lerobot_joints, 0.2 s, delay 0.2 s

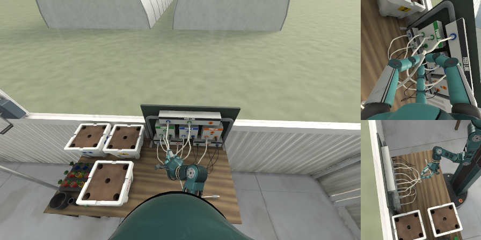R joints 24 -11 130 51 -108 24, 433 17 1077, 83 22 -51, 47 -77 43, 17, tips 0 -12 154, 18 10 153, -15 9 153. Torso joints 835. Base. Camera 108 -8 1728, 67 -7 -74, -10 -100 0
{"j1.pos": 24.4, "j2.pos": -11.1, "j3.pos": 130.5, "j4.pos": 51.2, "j5.pos": -107.5, "j6.pos": 24.5, "grip.pos": 11, "thumb_x.pos": 0.0, "thumb_y.pos": -12.2, "thumb_z.pos": 153.6, "index_x.pos": 17.7, "index_y.pos": 10.2, "index_z.pos": 152.6, "middle_x.pos": -15.0, "middle_y.pos": 8.7, "middle_z.pos": 153.3, "t1.pos": 834.9, "forward.pos": 0.0, "left.pos": 0.0, "turn_left.pos": 0.0}

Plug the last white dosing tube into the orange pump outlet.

{"j1.pos": 35.8, "j2.pos": -3.2, "j3.pos": 123.9, "j4.pos": 50.6, "j5.pos": -109.2, "j6.pos": 25.8, "grip.pos": 1, "thumb_x.pos": 0.0, "thumb_y.pos": 2.5, "thumb_z.pos": 146.2, "index_x.pos": 17.4, "index_y.pos": 10.5, "index_z.pos": 152.6, "middle_x.pos": 1.0, "middle_y.pos": -1.9, "middle_z.pos": 144.4, "t1.pos": 834.9, "forward.pos": 0.0, "left.pos": 0.0, "turn_left.pos": 0.0}
